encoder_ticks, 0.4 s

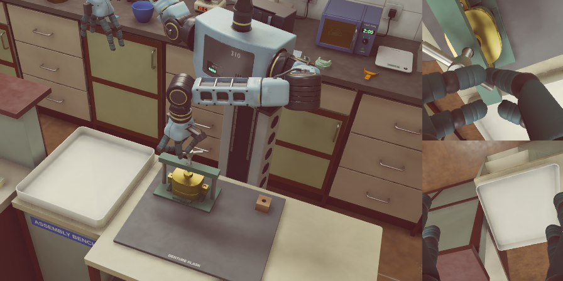R joints 2 133 24 104 -41 98 117, 368 -310 376, 0 0 -100, 0 100 0, 112, tips 19 -66 131, 19 66 131, -19 66 131, -19 -66 131. L joints 117 30 -110 98 -68 82 57, 463 92 185, 0 1 -100, 100 -10 0, 0, tips 2 -2 132, 19 -13 106, -19 -12 105, -19 13 105. Torso joints 698. Base. Camera 1216 701 1036, -64 -43 -63, -60 80 7
2069,3566,2316,3233,1579,3165,3376,112,19,-66,131,19,66,131,-19,66,131,-19,-66,131,3377,2384,799,3165,1276,2979,2701,0,2,-2,132,19,-13,106,-19,-12,105,-19,13,105,698,0,0,2048

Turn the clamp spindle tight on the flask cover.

2070,3567,2317,3233,1581,3166,3377,112,19,-66,131,19,66,131,-19,66,131,-19,-66,131,3418,2458,803,3346,1272,2958,2805,0,1,1,133,19,-13,105,-19,-13,106,-19,12,106,698,0,0,2048
